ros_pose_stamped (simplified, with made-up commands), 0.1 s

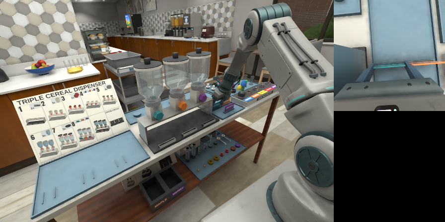R 648 -295 38, 35 3 -94, 8 -100 0, 84. Base. Camera 42 337 502, 78 -37 -50, -47 -88 -7
pose: {position: {x: 0.6479, y: -0.2945, z: 0.0380}, orientation: {x: -0.983, y: -0.040, z: -0.177, w: 0.010}}
gripper: {position: 0.0843}
base: {forward: 0.0000, left: 0.0000, turn_left: 0.000}

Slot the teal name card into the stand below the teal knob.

pose: {position: {x: 0.6479, y: -0.2946, z: 0.0378}, orientation: {x: -0.983, y: -0.041, z: -0.177, w: 0.009}}
gripper: {position: 0.0713}
base: {forward: -0.0001, left: 0.0000, turn_left: 0.000}
